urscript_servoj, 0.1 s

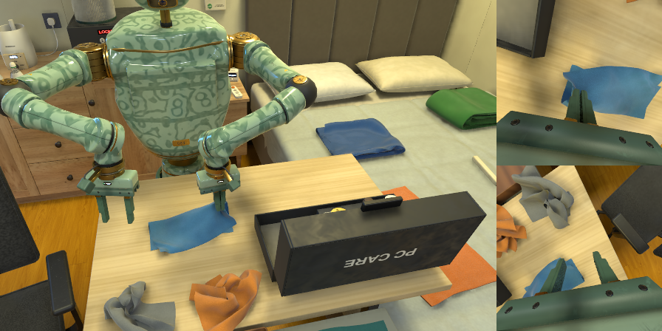R joints 106 33 -99 90 -124 97 -136, 580 -176 161, 17 -4 -98, -27 -96 0, 51. L joints 97 24 -101 95 -123 93 -130, 499 84 76, 1 0 -100, 11 -99 0, 2. Torso joints 272. Base. Camera 1301 -11 811, -79 17 -59, 21 98 0
servoj([1.8565, 0.5816, -1.7358, 1.5736, -2.1628, 1.6850, -2.3807]) # right
rq_move(137) # right
servoj([1.6872, 0.4155, -1.7571, 1.6519, -2.1443, 1.6292, -2.2702]) # left
rq_move(251) # left
set_torso([0.272])
set_base([0.000, 0.000, 0.0000])

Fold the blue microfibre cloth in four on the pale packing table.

servoj([1.6984, 0.4163, -1.7544, 1.6573, -2.1375, 1.6394, -2.2716]) # left
rq_move(244) # left
set_base([0.000, 0.000, 0.0004])
